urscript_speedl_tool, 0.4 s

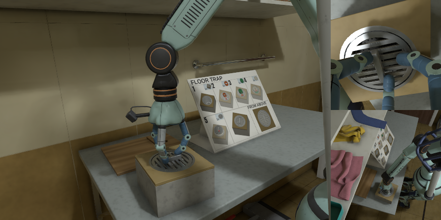R -6 261 535, 0 100 0, 32 0 95, 36, tips 0 -29 147, 22 13 146, -18 16 146. Base. Camera 369, -2 25 97, 100 6 0

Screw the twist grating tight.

speedl(in_tool([0.002, -0.001, -0.007, -0.01, 0.00, -0.14]), a=5)
rq_move(192)
set_thumb([0.000, 0.003, -0.001])
set_index([0.000, 0.000, 0.000])
set_middle([-0.008, -0.002, 0.001])
set_base([0.000, 0.000, 0.000])
